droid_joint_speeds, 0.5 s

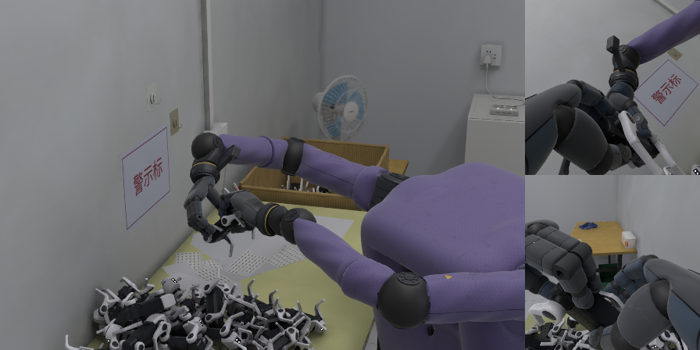R joints 121 77 -90 98 129 -64 13, 520 -328 1055, -19 61 -77, 94 33 3, 39, tips 17 9 106, 26 64 107, 7 64 107. L joints 106 -9 -82 79 -144 21 -128, 500 -297 1077, 29 -70 -66, -16 64 -75, 23, tips 17 -19 105, 26 -58 106, 7 -58 106. Torso joints 213. Camera 1238 1220 1778, -44 -83 -34, -88 48 -1

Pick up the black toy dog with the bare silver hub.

[0.00, 0.00, 0.00, 0.00, 0.00, 0.00, 0.00, 0.47, -0.003, -0.046, 0.004, 0.000, 0.032, 0.006, 0.000, 0.023, 0.004, 0.01, 0.00, 0.00, -0.01, 0.01, 0.00, 0.00, 0.90, 0.000, 0.000, 0.000, 0.000, 0.000, 0.000, 0.000, 0.000, 0.000, 0.000]
